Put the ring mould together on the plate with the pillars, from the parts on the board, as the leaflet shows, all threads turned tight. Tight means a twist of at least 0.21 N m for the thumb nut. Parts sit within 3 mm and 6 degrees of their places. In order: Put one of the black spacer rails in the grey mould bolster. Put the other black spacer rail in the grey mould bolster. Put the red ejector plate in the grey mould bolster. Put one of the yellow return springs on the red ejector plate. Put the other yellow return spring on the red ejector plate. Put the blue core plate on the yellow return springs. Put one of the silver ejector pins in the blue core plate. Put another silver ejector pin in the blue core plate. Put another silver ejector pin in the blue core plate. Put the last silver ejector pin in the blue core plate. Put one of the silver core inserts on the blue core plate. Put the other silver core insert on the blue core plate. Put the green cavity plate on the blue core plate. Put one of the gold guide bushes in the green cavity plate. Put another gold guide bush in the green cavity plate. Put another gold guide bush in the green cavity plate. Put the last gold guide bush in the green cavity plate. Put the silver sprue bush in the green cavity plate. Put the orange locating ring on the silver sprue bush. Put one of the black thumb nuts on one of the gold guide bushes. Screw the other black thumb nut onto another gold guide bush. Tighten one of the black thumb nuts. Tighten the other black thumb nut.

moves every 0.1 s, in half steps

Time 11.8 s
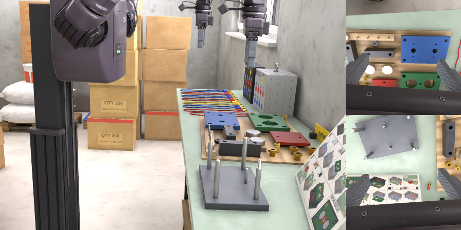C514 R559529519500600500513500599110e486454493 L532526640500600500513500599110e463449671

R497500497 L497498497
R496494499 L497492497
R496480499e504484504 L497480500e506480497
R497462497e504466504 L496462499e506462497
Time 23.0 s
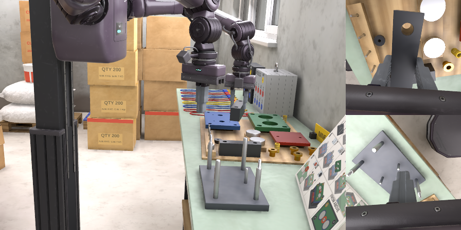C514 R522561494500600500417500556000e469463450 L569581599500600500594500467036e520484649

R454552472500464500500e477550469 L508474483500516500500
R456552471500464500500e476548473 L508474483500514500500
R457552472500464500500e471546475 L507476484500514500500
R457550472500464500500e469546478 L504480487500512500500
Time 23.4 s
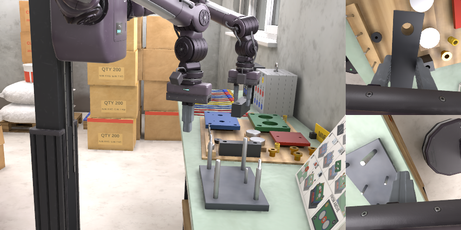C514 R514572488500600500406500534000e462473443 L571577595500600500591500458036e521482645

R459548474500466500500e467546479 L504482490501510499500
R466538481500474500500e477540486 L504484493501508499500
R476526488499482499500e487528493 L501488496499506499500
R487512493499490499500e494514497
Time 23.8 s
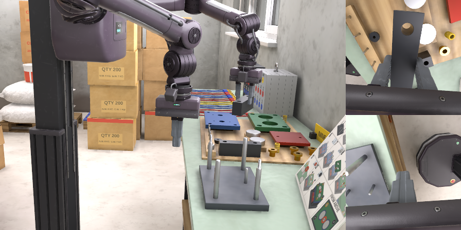C514 R507580483500600500401500514000e455482440 L572575593500600500588500452036e522480643

L497494503
R499496504 L499492501500500500500
hold
hold
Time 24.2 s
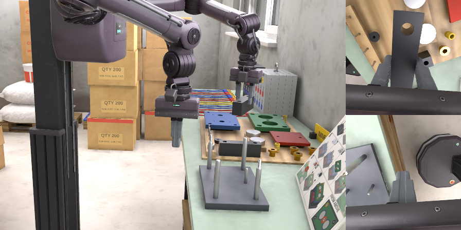C514 R507581483500600500401500513000e454483439 L572575593500600500588500452036e522480643

hold
L497494503
hold
R494496503
hold
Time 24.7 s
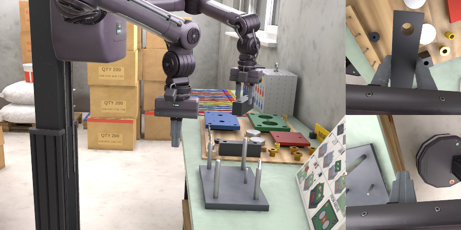C514 R507581483500600500401500513000e454483439 L572575593500600500588500452036e522480643

hold
hold
B500500497
B499499488
B499497475
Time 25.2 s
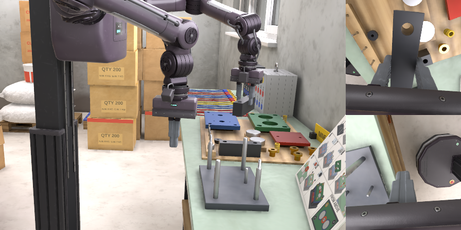C514 R505580482500600500401500515000e452483439 L573575590500600500586500450036e523480641

B498495461
B498494450
B497494441
B497493434
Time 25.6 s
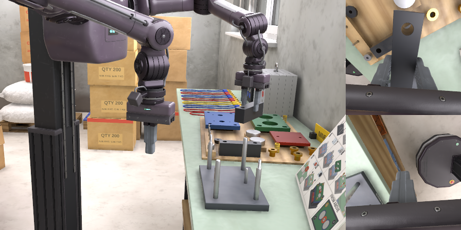C514 R488581467500600500405500531000e432483434 L572575563500600500577500436036e531480624

B496492428
B496492426
B496492426
B497492428
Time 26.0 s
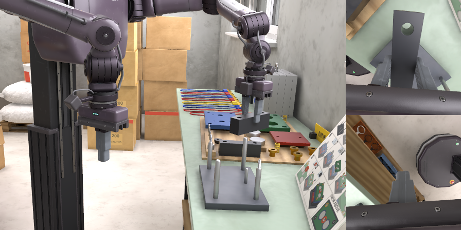C514 R461581453500600500414500552000e399483433 L565575527500600500561500421036e538480596

B497493433
R500498503 B497494440
B497494449
B498495459
